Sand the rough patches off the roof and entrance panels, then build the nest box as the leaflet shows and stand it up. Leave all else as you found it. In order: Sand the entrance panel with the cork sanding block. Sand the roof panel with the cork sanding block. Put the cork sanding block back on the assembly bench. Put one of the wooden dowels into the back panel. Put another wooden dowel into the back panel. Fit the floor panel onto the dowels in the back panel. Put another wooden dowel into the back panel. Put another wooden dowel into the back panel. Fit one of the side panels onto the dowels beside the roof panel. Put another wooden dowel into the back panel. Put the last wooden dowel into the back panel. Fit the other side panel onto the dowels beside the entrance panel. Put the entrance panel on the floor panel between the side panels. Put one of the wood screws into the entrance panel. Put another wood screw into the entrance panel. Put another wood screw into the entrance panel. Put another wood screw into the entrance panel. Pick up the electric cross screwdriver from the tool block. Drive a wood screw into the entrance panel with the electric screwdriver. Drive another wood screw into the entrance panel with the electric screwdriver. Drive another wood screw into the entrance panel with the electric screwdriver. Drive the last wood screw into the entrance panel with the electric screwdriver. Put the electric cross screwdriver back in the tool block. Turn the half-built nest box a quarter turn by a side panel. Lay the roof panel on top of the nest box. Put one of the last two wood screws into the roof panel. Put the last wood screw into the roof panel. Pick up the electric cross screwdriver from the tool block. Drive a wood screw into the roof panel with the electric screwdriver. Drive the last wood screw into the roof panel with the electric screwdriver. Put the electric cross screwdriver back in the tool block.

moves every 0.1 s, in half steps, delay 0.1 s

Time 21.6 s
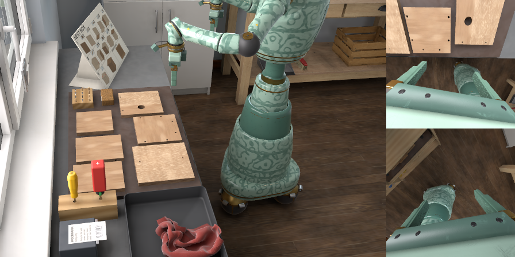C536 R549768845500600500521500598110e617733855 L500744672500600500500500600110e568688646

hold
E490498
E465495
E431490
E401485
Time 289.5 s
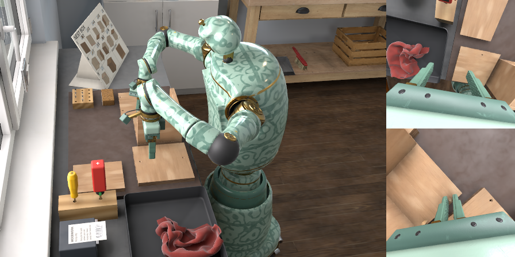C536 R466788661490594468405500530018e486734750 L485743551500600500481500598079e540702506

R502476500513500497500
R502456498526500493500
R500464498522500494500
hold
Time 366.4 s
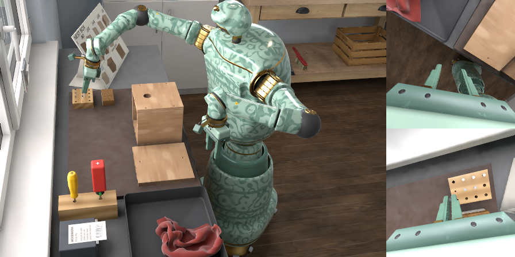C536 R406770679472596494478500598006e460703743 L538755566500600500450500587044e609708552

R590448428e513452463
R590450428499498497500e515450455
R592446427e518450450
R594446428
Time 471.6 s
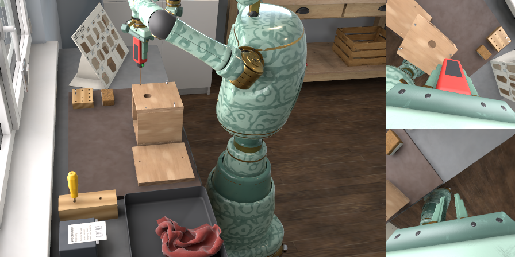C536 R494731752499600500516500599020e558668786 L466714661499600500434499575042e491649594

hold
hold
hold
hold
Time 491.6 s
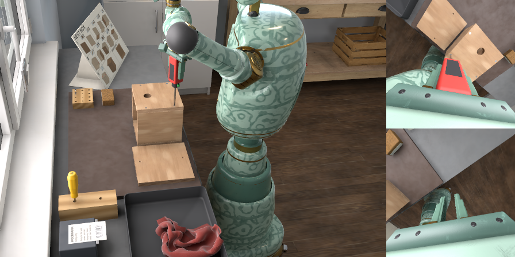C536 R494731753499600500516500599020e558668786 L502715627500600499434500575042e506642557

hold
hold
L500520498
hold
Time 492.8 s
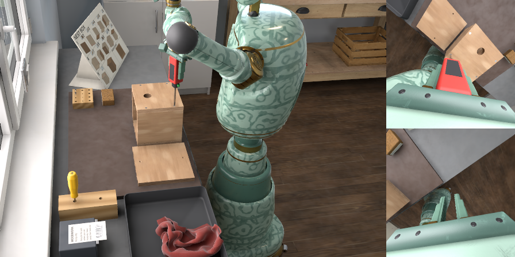C536 R494731753499600500516500599020e558668786 L502715627499600499434500575042e506642557

L500480498
L500460498
L502452500
L504466501
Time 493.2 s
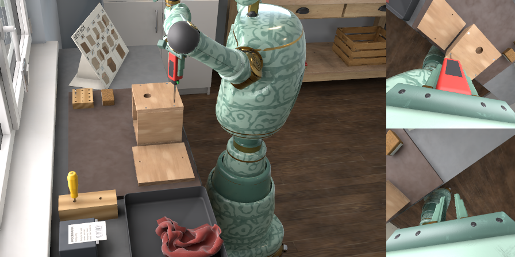C536 R493731752499600500516500599020e558668786 L502708627500600500435500576042e509640556

hold
hold
hold
hold
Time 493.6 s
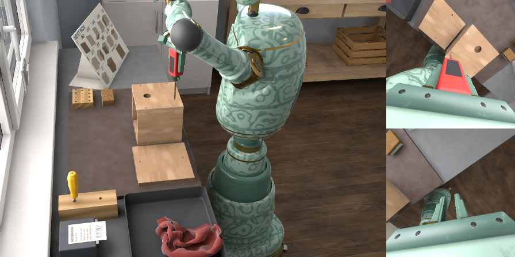C536 R493731752500600500516500599020e558668786 L502707627500600499435500576042e510639556

hold
L486484474500504500500
L468476446500508500500
L454494422500510500500
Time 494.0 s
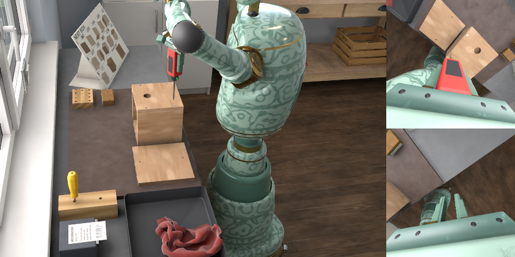C536 R494731753499600500516500599020e558668786 L499705622500600500437500578042e512641551

L448520407500512500500
L443536401498514500500
L441538400498516502500
L443538401498514502500
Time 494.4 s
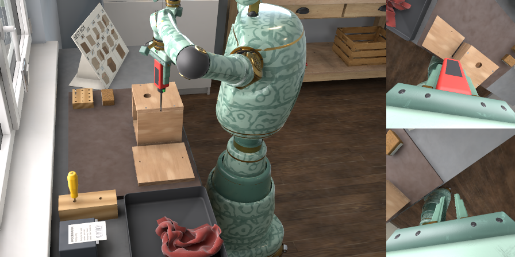C536 R493731752499600500516500599020e558668786 L487711602500600500445500584042e517656536

L445538399498514500500
L443538399498514500500
L443538399500514500500
L443538401500514500500
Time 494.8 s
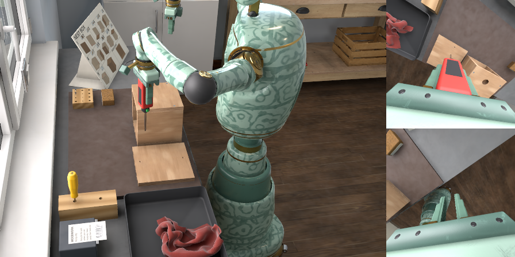C536 R493731752499600500516500599020e558668786 L475719582500600500454500589042e523669527

L443538399498514500500
L443538399498514502500
L443538401498514502500
L445538401498514502500
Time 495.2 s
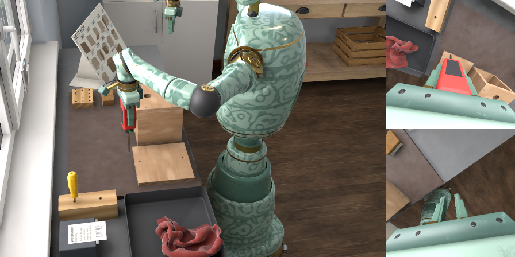C536 R493731752499600500516500599020e558668786 L463728561500600500464500593042e525676524

L443538399498516500500
L443536401500514500500
L443536401500514502500
L446542407498514502500
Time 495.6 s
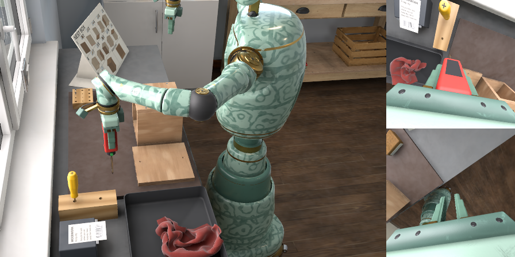C536 R493731752499600500516500599020e558668786 L452735543501600501472499596042e523678525

L453544418498512502500e462504520
L470528450498508502500
L489508479
hold
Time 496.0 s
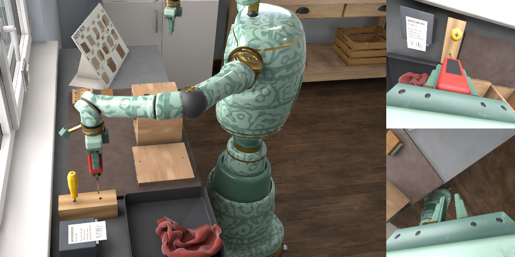C536 R493731752500600500516500599020e558668786 L443743530500600500480500598042e516679529

hold
L504510501
L509522503
L509524503500498502500
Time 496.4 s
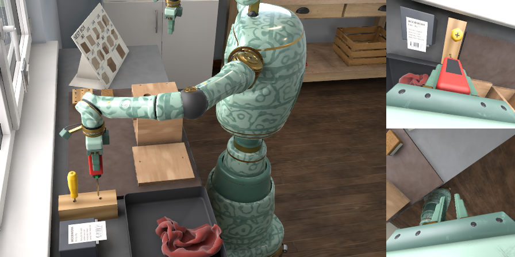C536 R493731752500600500516500599020e558668786 L444745530500600500479500598042e516680529

L506518501
L502514500500500500500
L500514500
hold
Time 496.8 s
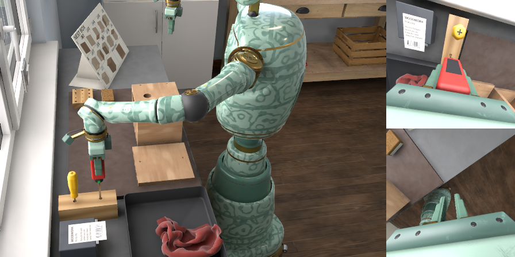C536 R494731752499600500516500599020e558668786 L445749530500600500479500598042e516681529

L500500500
hold
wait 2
L500520500
L500542500
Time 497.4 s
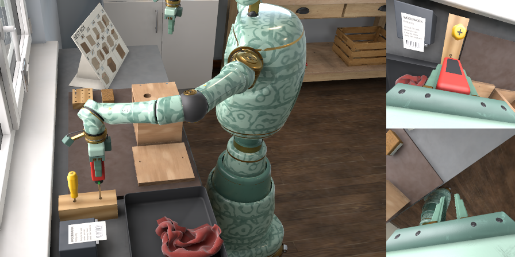C536 R493731752499600500516500599020e558668786 L445750530500600500479500598042e516682529

L500554500
L500550500
L500536500
L502520500
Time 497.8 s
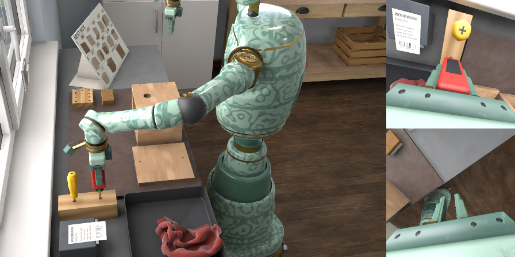C536 R493731752499600500516500599020e558668786 L445760530500600500479500598042e515685530

L502506500
hold
hold
hold
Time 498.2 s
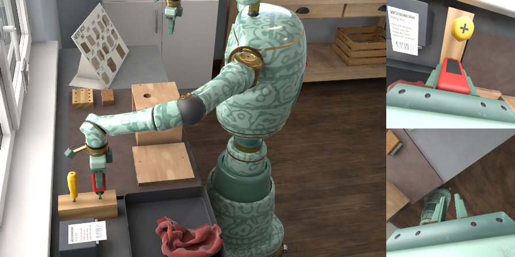C536 R494731753499600500516500599020e558668786 L445762530499600500479500598042e515686530

L500500500
L500498500500500500524
hold
L502496500
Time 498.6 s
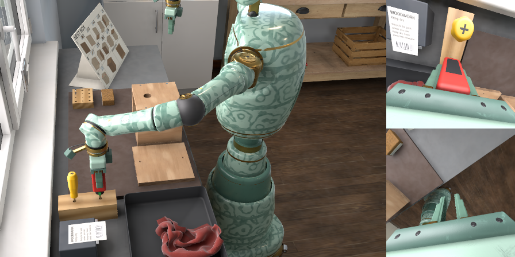C536 R494731752500600500516500599020e558668786 L445762530500600500479500598057e514686530

hold
hold
L500496498
L500484498
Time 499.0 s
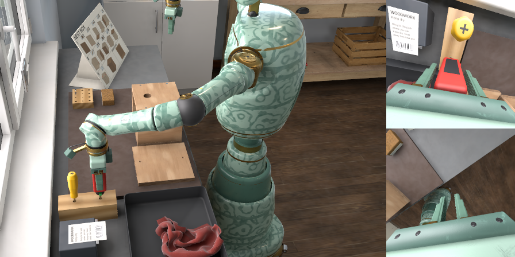C536 R494731752499600500516500599020e558668786 L445762530499600500479500598066e515686530

L502446500
L502408502
L502388502
L502392500e508466497
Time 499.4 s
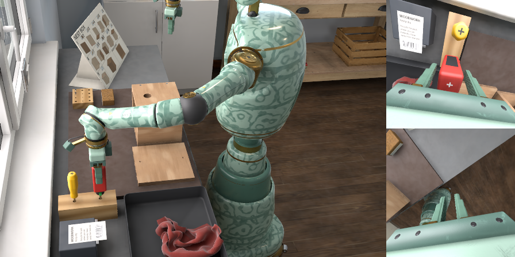C536 R494731752499600500516500599020e558668786 L445749530499600500479500598066e518681528

L502432500e504476497
Le500488500
L502498500
hold
